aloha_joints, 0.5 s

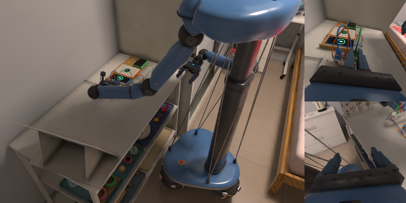R joints 2 -35 125 66 -89 91, 231 -19 111, 6 91 -41, 100 -6 0, 92. L joints 34 26 60 67 -109 78, 539 290 112, 20 -92 -34, -98 -21 0, 15. Torso joints 673. Base. Camera -438 1085 1054, 48 -57 -67, -77 -64 -1
[0.593, 0.445, 1.049, 1.178, -1.901, 1.366, 0.16, 0.036, -0.609, 2.180, 1.150, -1.548, 1.583, 0.98, 0.673, 0.000, 0.000, 0.000]

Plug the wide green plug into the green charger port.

[0.592, 0.459, 1.024, 1.160, -1.892, 1.369, 0.00, 0.026, -0.599, 2.181, 1.147, -1.544, 1.599, 0.98, 0.672, 0.000, 0.000, 0.000]
